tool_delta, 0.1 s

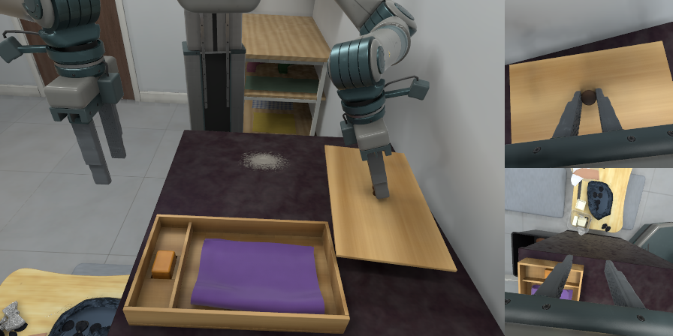R -232 338 435, 0 100 0, 2 0 100, 62. L 272 402 475, 40 91 -5, -12 0 -99, 27. Base. Camera 497, 3 61 79, 100 -4 0

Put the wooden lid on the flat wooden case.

R501499501500500500500 L456535477492501517484 B500500500
